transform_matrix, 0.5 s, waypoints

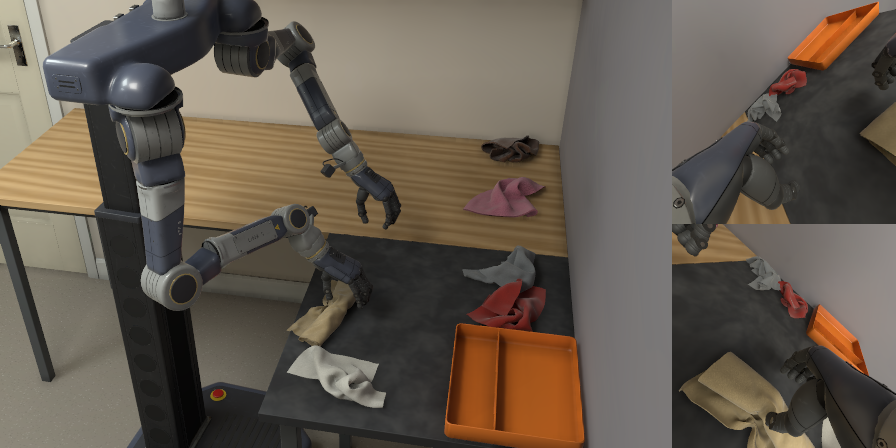R 371 33 53, 2 0 -100, 99 14 2, 60, tips 15 10 125, 21 85 126, 4 84 126, -12 84 122, -27 86 110. L 380 272 112, 2 0 -100, -99 14 -2, 40, tips 15 -20 124, 21 -75 125, 4 -75 125, -12 -75 122, -28 -77 109. Base. Camera 761 -1295 1129, -25 81 -54, 96 29 -1
right matrix: -0.145 0.989 0.024 0.371 0.989 0.145 0.005 0.033 0.001 0.024 -1.000 0.053; gripper: 0.060; thumb: 0.015 0.010 0.125; index: 0.021 0.085 0.126; middle: 0.004 0.084 0.126; ring: -0.012 0.084 0.122; little: -0.027 0.086 0.110
left matrix: -0.137 -0.990 0.019 0.380 -0.991 0.137 -0.001 0.272 -0.002 -0.019 -1.000 0.112; gripper: 0.040; thumb: 0.015 -0.020 0.124; index: 0.021 -0.075 0.125; middle: 0.004 -0.075 0.125; ring: -0.012 -0.075 0.122; little: -0.028 -0.077 0.109
base: 0.000 0.000 0.000

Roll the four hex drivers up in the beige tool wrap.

right matrix: 0.072 0.997 0.022 0.357 0.997 -0.072 0.000 0.032 0.001 0.022 -1.000 0.046; gripper: 0.082; thumb: 0.015 -0.002 0.124; index: 0.021 0.095 0.126; middle: 0.004 0.095 0.126; ring: -0.012 0.096 0.122; little: -0.028 0.096 0.107
left little: -0.028 -0.076 0.109
